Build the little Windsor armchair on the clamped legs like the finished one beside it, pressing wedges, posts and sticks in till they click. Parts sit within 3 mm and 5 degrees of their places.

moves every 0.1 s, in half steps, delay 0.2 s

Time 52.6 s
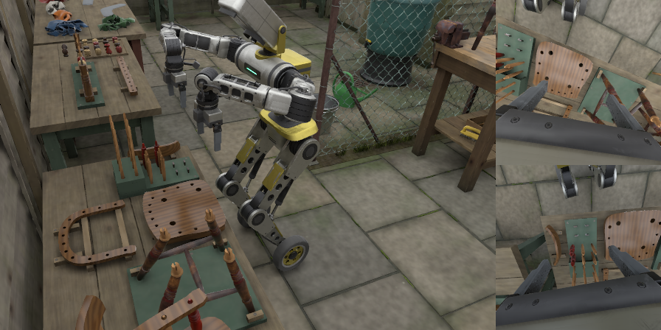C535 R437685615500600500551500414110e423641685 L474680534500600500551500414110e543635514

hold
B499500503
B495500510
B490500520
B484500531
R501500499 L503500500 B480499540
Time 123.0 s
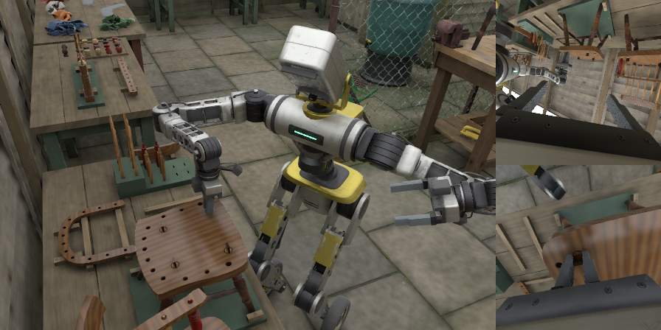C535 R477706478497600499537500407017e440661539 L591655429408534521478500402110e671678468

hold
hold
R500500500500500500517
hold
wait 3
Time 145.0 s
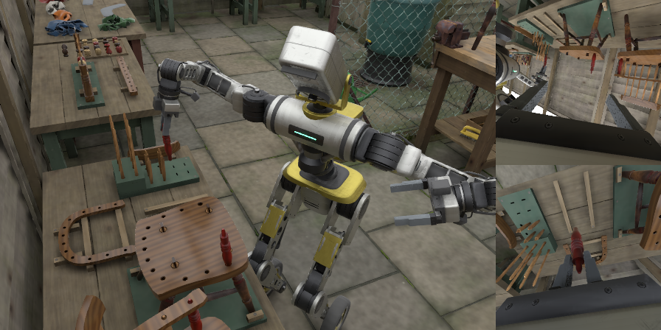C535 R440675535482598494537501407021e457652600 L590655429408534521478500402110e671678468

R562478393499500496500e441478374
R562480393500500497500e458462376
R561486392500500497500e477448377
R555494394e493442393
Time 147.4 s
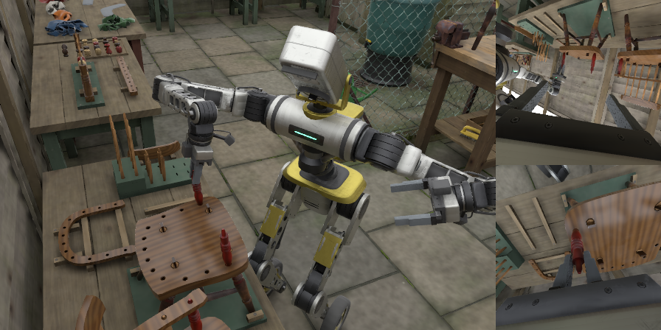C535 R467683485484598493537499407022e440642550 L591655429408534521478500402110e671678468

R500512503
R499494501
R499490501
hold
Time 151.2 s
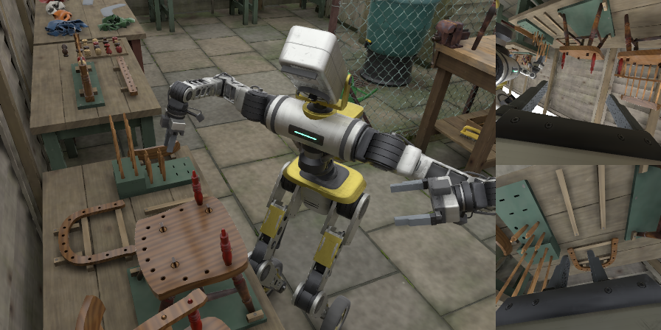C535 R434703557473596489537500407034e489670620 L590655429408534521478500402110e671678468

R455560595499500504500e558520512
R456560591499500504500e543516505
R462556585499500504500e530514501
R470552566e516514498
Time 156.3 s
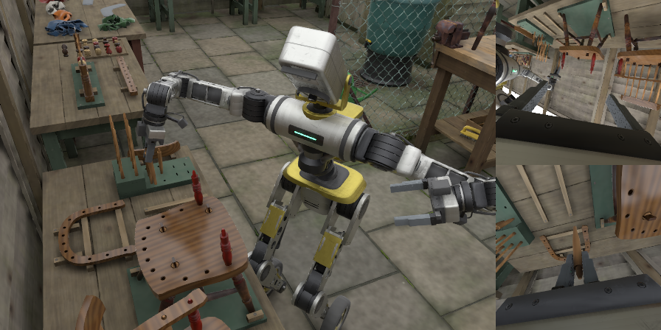C535 R430678502477597491537500407015e442649571 L590655429408534521478500402110e671678468

R543484381
R549494380e510468390
R552500380e521464392
R551500382e531472391
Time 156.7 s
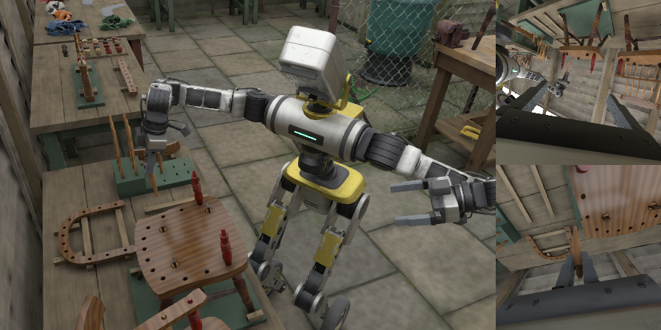C535 R437672476478597492537501407015e440643544 L590655429408534521478500402110e671678468

R551504382499500499500e541482389
R551502382
R553502382
R552504383
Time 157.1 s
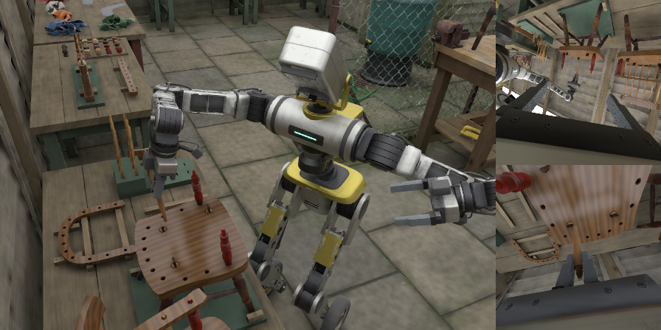C535 R448673449478597492537501407015e449638519 L590655429408534521478500402110e671678468

R548506388
R542508399
R533522426
R522538454
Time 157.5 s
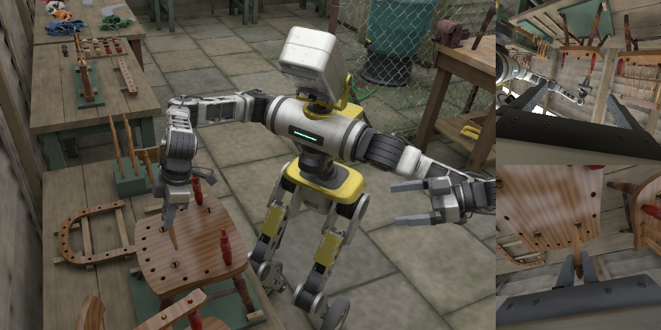C535 R459673424478597492537501407015e467638496 L590655429408534521478500402110e671678468

R510538479
R504526493
R500514500
R499508501
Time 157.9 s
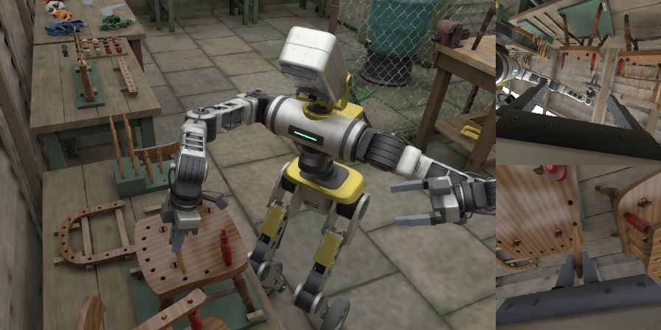C535 R463680415478597491537500407015e473641491 L590655429408534521478500402110e671678468

hold
hold
R500500500
hold
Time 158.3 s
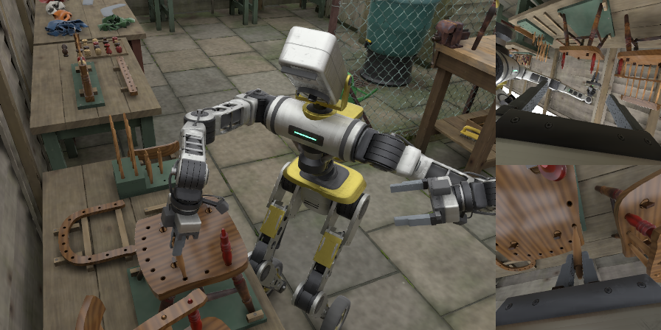C535 R463682415478597491537500407015e472642491 L590655429408534521478500402110e671678468

hold
R501508501
R501518504499500501500e486502509
R500524503
R501524501
R504528501
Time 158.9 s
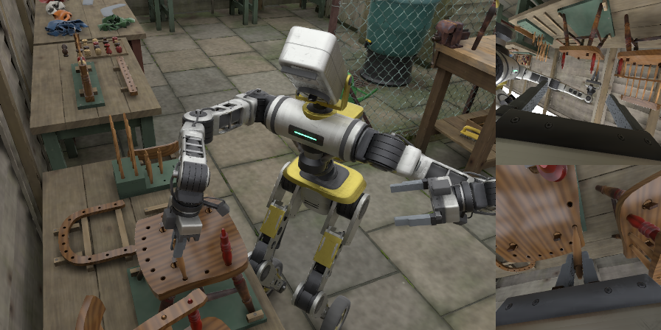C535 R463685416477597490537500407015e470643492 L590655429408534521478500402110e671678468

R504528501
R503528500
R503532500
R503532500
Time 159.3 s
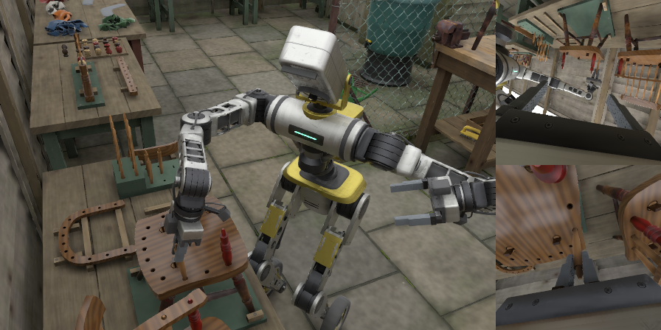C535 R463689416476597490537499407015e469645493 L591655429408534521478500402110e671678468

R503530500
R500516500
R499500499
R499496499
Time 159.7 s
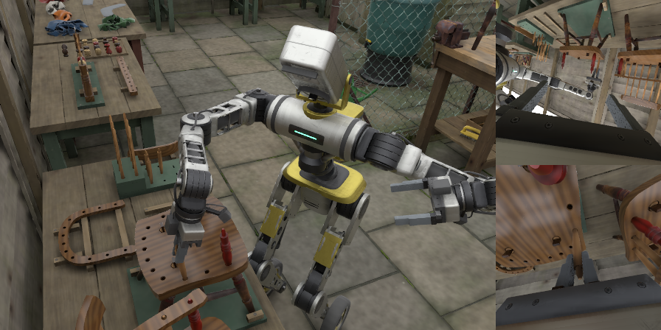C535 R463689416476597490537499407015e469645493 L591655429408534521478500402110e671678468

R500494500
hold
hold
R500500500
hold
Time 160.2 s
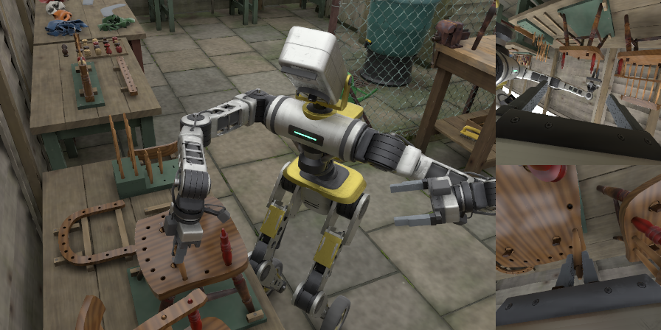C535 R463689416477597490537500407015e469645492 L591655429408534521478500402110e671678468

hold
hold
R500500500500500500519
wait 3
R501498501
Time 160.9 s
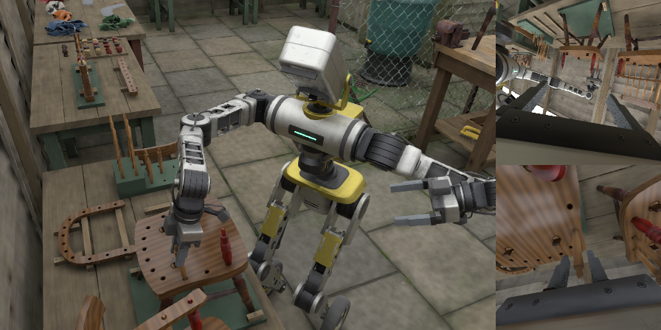C535 R463689416477597490537500407034e469645492 L590655429408534521478500402110e671678468

R500478500
R496452499
R487434513
R476428533
R464448566
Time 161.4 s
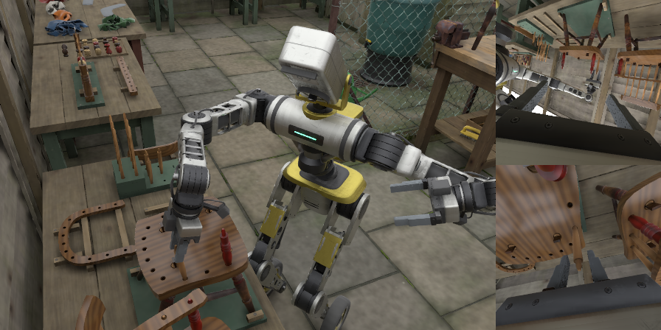C535 R463682416477597490537500407034e470641493 L591655429408534521478500402110e671678468

R456478594e414492583
R451496608e412500596
R451500614e421508607
R451500617e434508609
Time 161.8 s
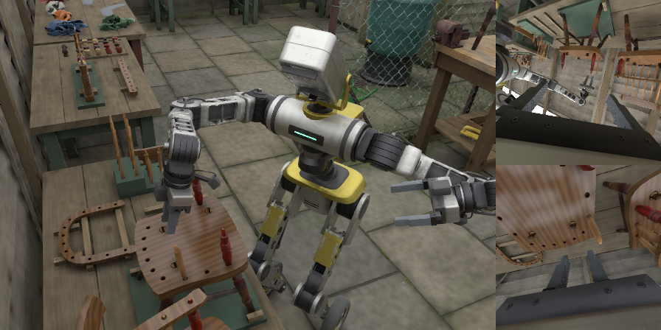C535 R455673432477597490537499407034e454638510 L590655429408534521478500402110e671678468

R448500617e445514611
R448500617e456516611
R449500618e468514614
R452502618
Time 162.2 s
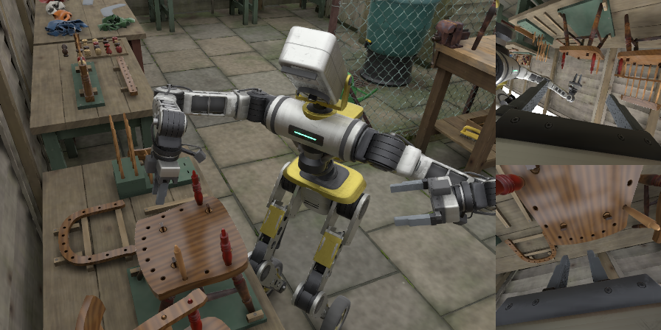C535 R444672458477597490537499407034e442641534 L591655429408534521478500402110e671678468

R454506617
R457516617501500501500
R464528618
R471538616
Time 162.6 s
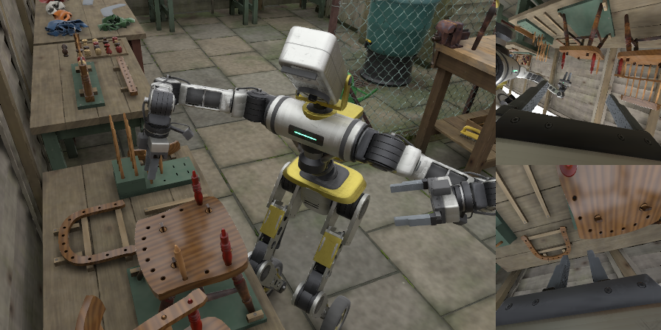C535 R435673484477597490537499407034e440646560 L591655429408534521478500402110e671678468

R475544615
R479548613
R479550613
R479552613
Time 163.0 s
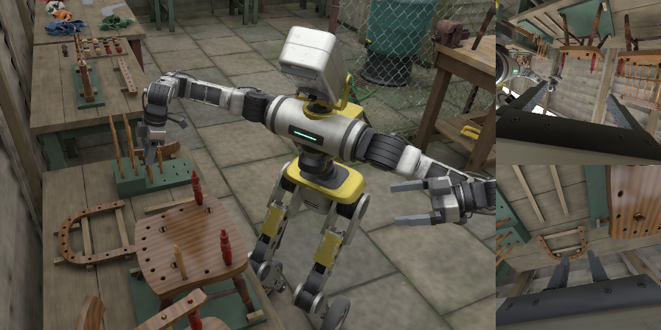C535 R429682510476597490538500407034e448652587 L590655429408534521478500402110e671678468

R481552612e578520595
R481552612e583522586 Le499504499
R479550613
R479550613
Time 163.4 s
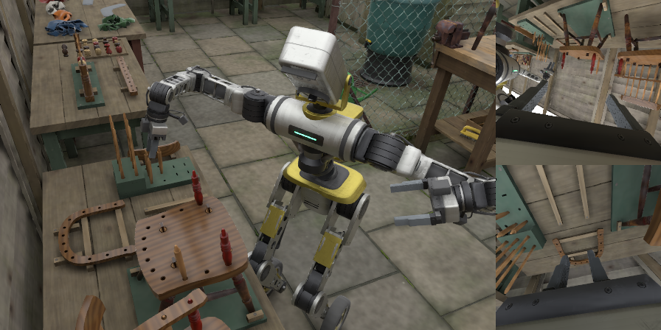C535 R425693535477597490538500407034e465657609 L591655429408534521478500402110e671679468

R479552613
R479550613501500501500e580514541
R481550615e568514530
R481552612e561510523 Le501500499
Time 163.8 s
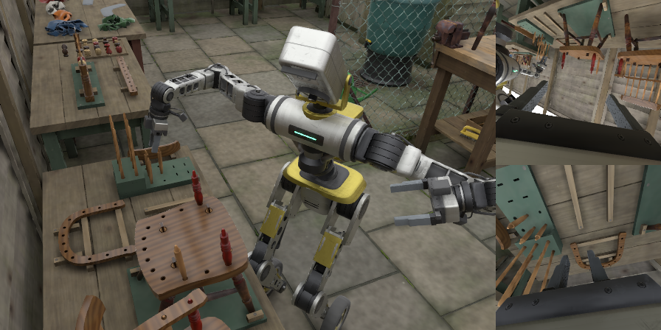C535 R421705560477597490538500407034e484659620 L591655429408534521478500402110e671678468

R481550612e553512518
R480550609e540510511
R482550602e526516505
R486544581e514512503
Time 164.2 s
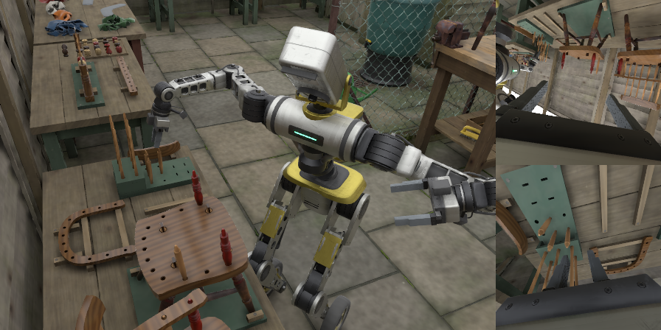C535 R418716586476597490538500407034e496662624 L591655429408534521478500402110e671678468

R490542557
R493536533
R497526514
R500514503
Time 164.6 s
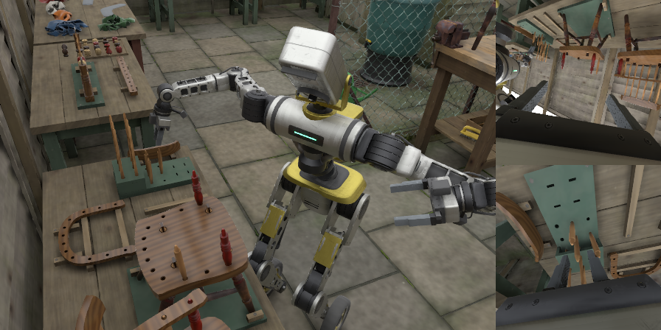C535 R415726602476597490538500407034e498665624 L591655429408534521478500402110e671678468

R500508500
hold
hold
R499504499
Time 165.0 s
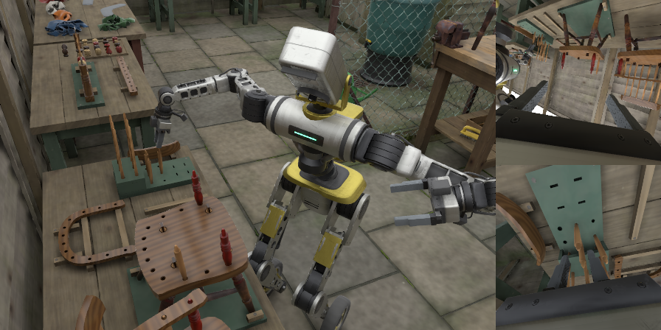C535 R415729603476597490538500407034e498665624 L591655429408534521478500402110e671678468

R500522497
R501544499
R500554497
R500552497e494522494
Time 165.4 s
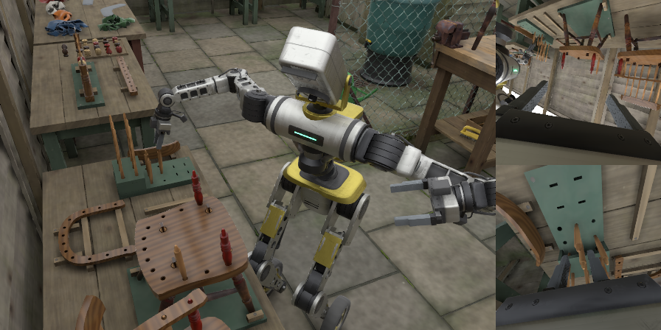C535 R415733602476597490538500407034e497666623 L591655429408534521478500402110e671678468

R500540500
R501526501
R500514500
R500508500
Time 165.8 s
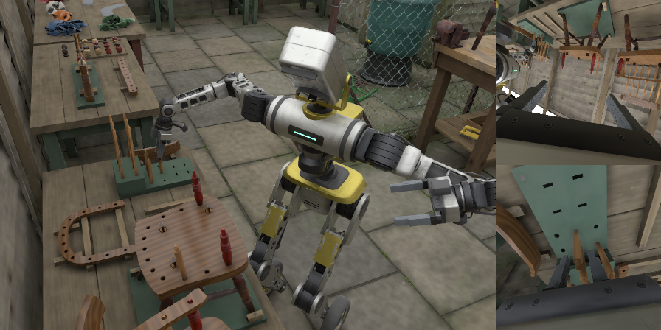C535 R415743602476597490538500407034e496670623 L590655429408534521478500402110e671678468

hold
hold
R500498500499500501466
hold
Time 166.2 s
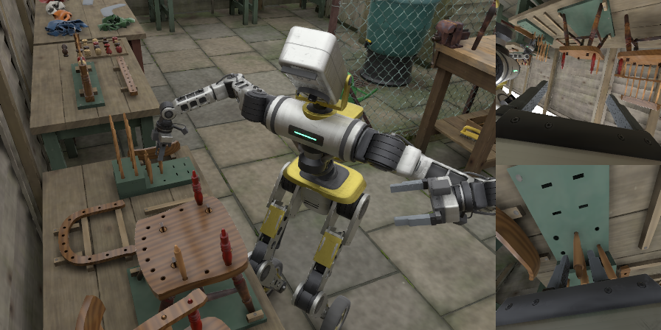C535 R415744602476597490538500407034e495670622 L590655429408534521478500402110e671678468

R500500500
hold
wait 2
R500472500
R501442496501500499500
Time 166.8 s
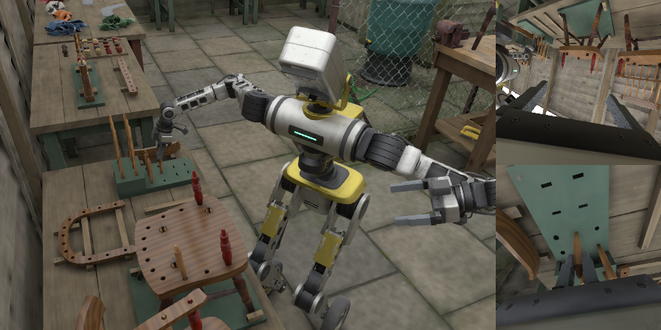C535 R415744602476596490538500407015e496670622 L591655429408534521478500402110e671678468

R507418476e510474507
R515408450e509476506
R524418423500500497500e496478501
R530432403501500496500
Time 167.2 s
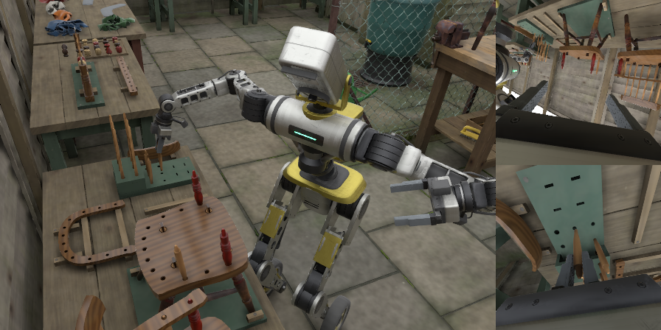C535 R416730598476597490537500407015e498665624 L590655429408534521478500402110e671678468

R531438393
R532440392500500497500
R532442392500500494500e449494484
R532442392e435498473
